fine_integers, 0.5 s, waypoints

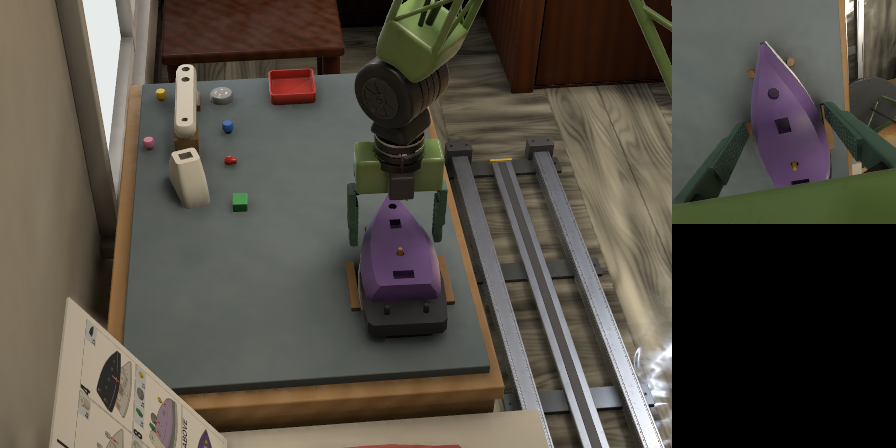R 636 -27 64, 0 0 -100, -79 -61 0, 102. Base. Camera 70 962 1054, 42 -63 -65, -83 -55 0
63636,-2681,6355,-28157,13856,7,10226,0,0,0

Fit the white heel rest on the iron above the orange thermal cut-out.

69572,-1912,12081,-28219,13900,73,10225,-15,36,-3
